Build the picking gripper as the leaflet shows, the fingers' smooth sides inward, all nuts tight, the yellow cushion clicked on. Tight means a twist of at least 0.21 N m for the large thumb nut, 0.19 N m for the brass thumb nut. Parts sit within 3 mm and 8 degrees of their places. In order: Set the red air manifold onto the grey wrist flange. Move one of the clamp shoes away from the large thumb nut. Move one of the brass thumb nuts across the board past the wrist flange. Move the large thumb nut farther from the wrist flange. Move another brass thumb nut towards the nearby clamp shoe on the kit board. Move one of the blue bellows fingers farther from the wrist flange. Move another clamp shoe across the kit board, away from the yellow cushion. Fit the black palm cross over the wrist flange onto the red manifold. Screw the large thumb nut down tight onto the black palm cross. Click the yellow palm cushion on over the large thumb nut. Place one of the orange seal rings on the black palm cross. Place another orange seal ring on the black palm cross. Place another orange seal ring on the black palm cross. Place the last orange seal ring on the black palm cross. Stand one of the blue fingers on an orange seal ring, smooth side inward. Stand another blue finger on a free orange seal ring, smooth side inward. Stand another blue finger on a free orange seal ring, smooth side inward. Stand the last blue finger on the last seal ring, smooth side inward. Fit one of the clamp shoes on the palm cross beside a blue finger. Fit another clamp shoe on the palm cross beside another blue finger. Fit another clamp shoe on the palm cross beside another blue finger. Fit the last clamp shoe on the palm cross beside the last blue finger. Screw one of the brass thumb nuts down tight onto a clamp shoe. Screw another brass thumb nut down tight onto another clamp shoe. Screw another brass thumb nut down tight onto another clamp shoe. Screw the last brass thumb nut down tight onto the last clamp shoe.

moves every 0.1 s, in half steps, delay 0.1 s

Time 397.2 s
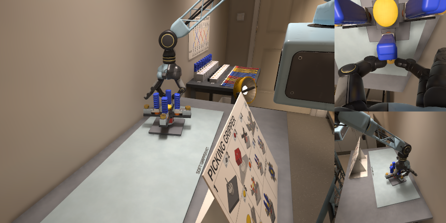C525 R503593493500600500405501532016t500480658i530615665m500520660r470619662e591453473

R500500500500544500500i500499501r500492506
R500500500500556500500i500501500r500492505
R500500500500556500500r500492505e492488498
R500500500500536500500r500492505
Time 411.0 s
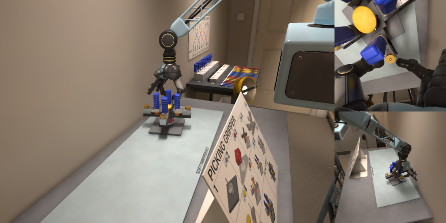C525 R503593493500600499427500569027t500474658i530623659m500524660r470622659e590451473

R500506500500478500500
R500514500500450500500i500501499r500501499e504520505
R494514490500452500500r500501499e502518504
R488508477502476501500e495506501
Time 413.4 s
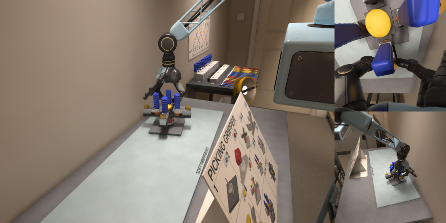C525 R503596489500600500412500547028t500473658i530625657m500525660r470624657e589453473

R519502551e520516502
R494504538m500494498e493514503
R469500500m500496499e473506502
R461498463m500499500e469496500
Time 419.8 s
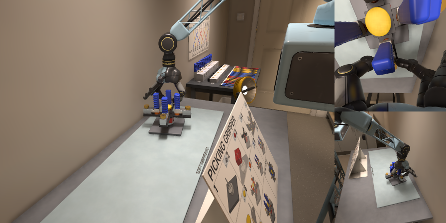C525 R503596489500600500412500547029t500473658i530625657m500525660r470624657e589453473

R511502548e514518504
R485502529m500495499
R465500488
R466498456m500499500
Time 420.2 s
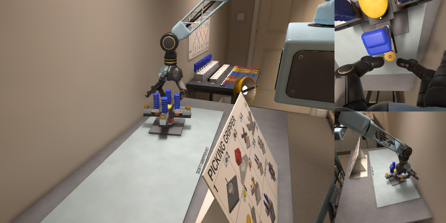C525 R503596496500600500412500547027t500474658i530625657m500524660r470624657e591455474

R492498451e492488498
R516498473m500501500e515490498
R534500513
R533500543
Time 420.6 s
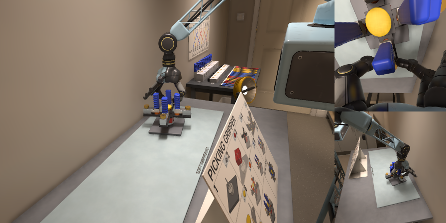C525 R503596489500600500412500547029t500473658i530625657m500525660r470624657e589453473

R512502547m500497499
R485502529m500495499e491518504
R463500487e477510503
R466500456m500499500
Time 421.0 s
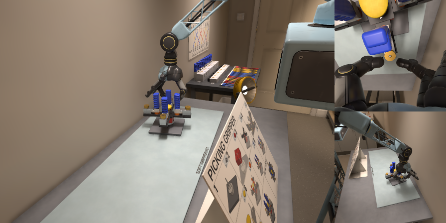C525 R503596496500600500412500547027t500474658i530625657m500524660r470624657e591454473

R491498453
R516498473m500501500
R533500510e529496499
R535500542e532508501
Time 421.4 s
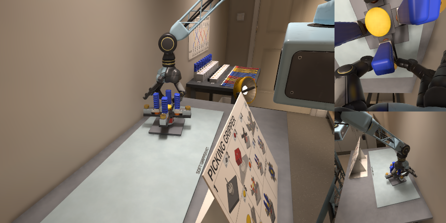C525 R503596489500600500412500547029t500473658i530625657m500525660r470624657e588452473

R511500548e512516503
R484500527m500493498e491516504
R464500486
R467500457m500498500
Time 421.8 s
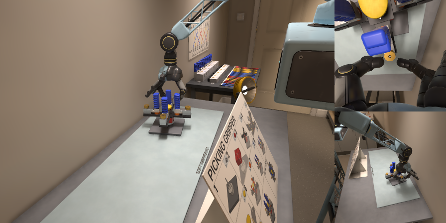C525 R503596496500600500412500547027t500474658i530625657m500524660r470624657e591455474

R491498453
R517500471m500501500e514488497
R537500513e533500499
R536500545
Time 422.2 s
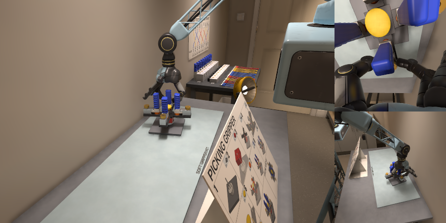C525 R503596489500600500412500547029t500474658i530625657m500526661r470624657e588452473

R511500548m500496499
R484502527m500493498
R464500486m500495498e473508502
R466500459m500499499
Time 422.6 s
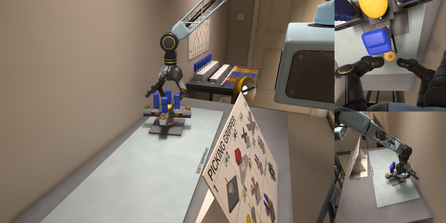C525 R503596496500600500412500547027t500474658i530625657m500524660r470624657e590454473

R485496466
R503494490
R513496505
hold
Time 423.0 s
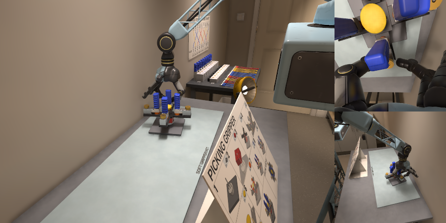C525 R502596492500600500412500547027t500474658i530625657m500524660r470624657e588453473

hold
hold
hold
R496500491
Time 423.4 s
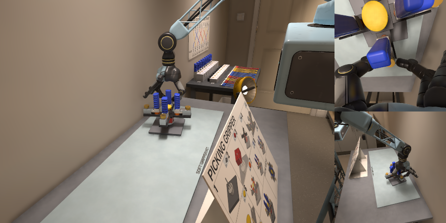C525 R502595492500600500412500547027t500474658i530625657m500524660r470624657e589453473

R492500481
R501502479
R518504490e514498499
R531504518e530508501
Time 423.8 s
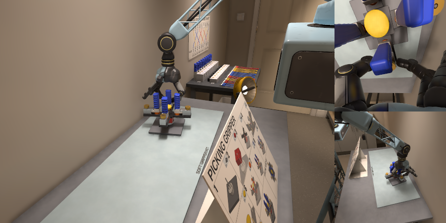C525 R502596489500600500412500547027t500474658i530625657m500524660r470624657e587452473

R531502546e531514502
R511502551
R485502529m500494499
R462500486
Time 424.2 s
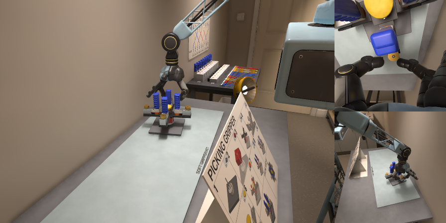C525 R505596496500600500412500547027t500474658i530625657m500525660r470624657e592454473

R464498455m500499500e475494499
R491498453m500501501e492488498
R516498473m500501500
R534500513m500501500
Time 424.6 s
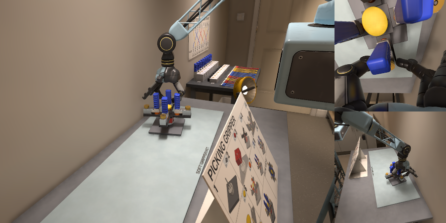C525 R502596490500600500412500547028t500472659i530625657m500523660r470624657e588453473

R535500542
R512502549e512516503
R485502528m500495499e492522505
R463500487m500497500e477510503
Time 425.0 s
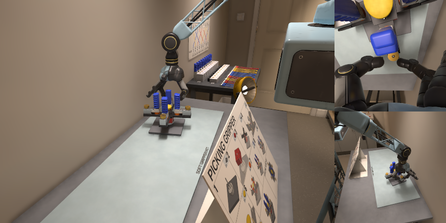C525 R505596496500600500412500547028t500474658i530625657m500525660r470624657e591453473

R466498456m500499500
R490498450
R515498471m500501500
R535500512e529498499
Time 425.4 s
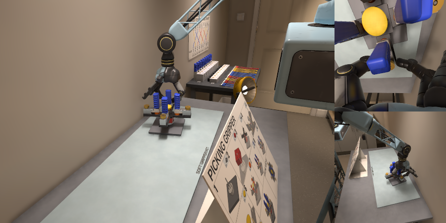C525 R501596489500600500412500547027t500472659i530625657m500523660r470624657e587453473

R534500544e534512502
R512502549
R485502528m500493498
R464500486m500494498
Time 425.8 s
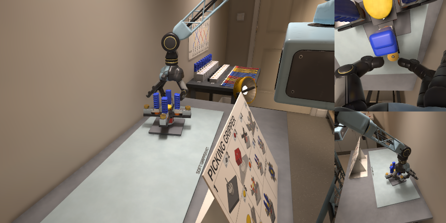C525 R505596496500600500412500547029t500474658i530625657m500526661r470624657e592454473

R466498456m500498499e470492499
R491498453m500501500e492488498
R516498473m500501500
R534500513
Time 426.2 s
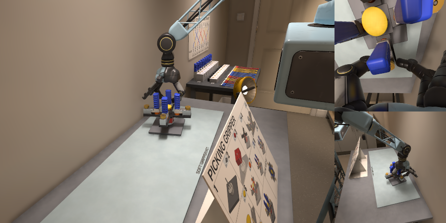C525 R502596489500600500412500547028t500472659i530625657m500524660r470624657e587453473

R535500542
R512500549e514520504
R485502529m500495499e495520504
R463502487e476506502
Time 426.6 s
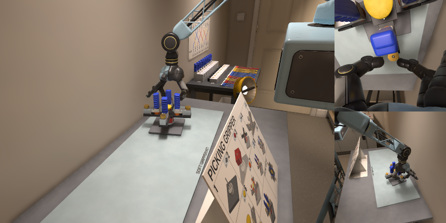C525 R505596496500600500412500547028t500474658i530625657m500525660r470624657e591453473

R466500456m500499500e470492499
R491498453
R516498473
R534500513
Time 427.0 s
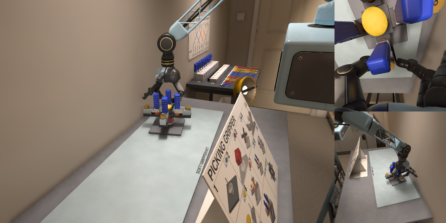C525 R502596490500600500412500547028t500472659i530625657m500524660r470624657e587453473

R535500542e532508501
R512500549
R485500529
R463500487m500494498
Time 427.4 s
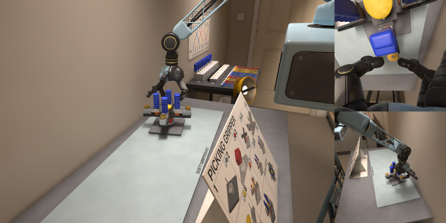C525 R505596496500600500412500547029t500474658i530625657m500526661r470624657e591453473

R466500456m500499500e472494500
R494500452e497488498
R517500471
R535500512
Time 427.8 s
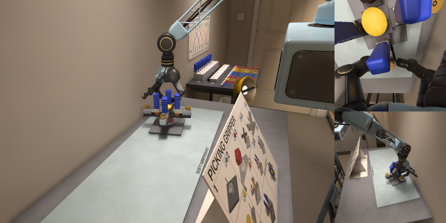C525 R502596489500600500412500547026t500474658i530625657m500523660r470624657e587453473

R534500544
R512500549e512514503
R485500529m500493497e492520505
R464500486e477510503
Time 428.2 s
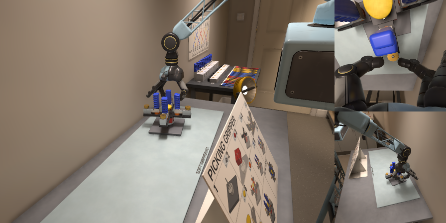C525 R505596496500600500412500547029t500474658i530625657m500526661r470624657e591453473

R466500456m500499499
R491500453
R516500473
R537500513
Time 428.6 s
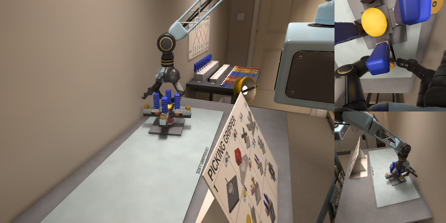C525 R501596489500600500412500547026t500474658i530625657m500524660r470624657e587453473

R534500544e532508501
R512500549m500497500e519522504
R484502530m500494499e492520505
R465500488e471502501
